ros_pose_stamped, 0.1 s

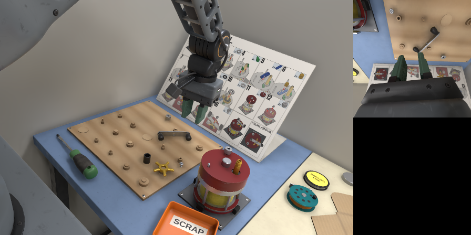R 581 43 99, 0 0 -100, -19 98 0, 28. Base. Camera 58 -277 455, 70 49 -52, 64 -75 15
pose: {position: {x: 0.5811, y: 0.0427, z: 0.0994}, orientation: {x: 0.093, y: -0.996, z: 0.000, w: 0.002}}
gripper: {position: 0.0283}
base: {forward: 0.0000, left: 0.0000, turn_left: 0.000}

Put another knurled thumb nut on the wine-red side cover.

pose: {position: {x: 0.5928, y: 0.0694, z: 0.0883}, orientation: {x: 0.175, y: -0.985, z: -0.002, w: -0.002}}
base: {forward: 0.0002, left: 0.0000, turn_left: 0.000}
